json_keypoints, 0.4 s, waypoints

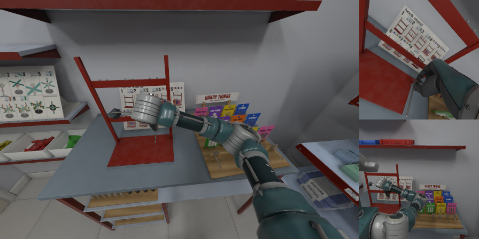R 556 32 207, 14 -3 -99, 99 -8 14, 3, tips 15 34 124, 16 59 125, 6 45 63, -10 43 56, -22 42 51. Base. Camera 139 -16 569, 77 -12 -63, -16 -99 0
{"arm": {"points": [539.4, 35.3, 325.6, 545.2, 32.4, 205.2, 567.7, 30.7, 208.5], "thumb": [14.9, 33.9, 124.0], "index": [15.8, 58.7, 124.7], "middle": [6.4, 44.9, 62.6], "ring": [-10.5, 43.1, 55.6], "little": [-22.2, 42.3, 50.7]}, "base": [0.0, 0.0, 0.000]}

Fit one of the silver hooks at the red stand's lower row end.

{"arm": {"points": [571.3, 128.9, 348.7, 576.6, 125.6, 228.4, 596.3, 123.7, 231.0], "thumb": [16.9, 45.9, 121.0], "index": [16.8, 50.7, 122.7], "middle": [6.3, 44.9, 62.7], "ring": [-10.7, 43.4, 55.5], "little": [-21.8, 42.2, 50.6]}, "base": [0.1, -0.1, 0.000]}
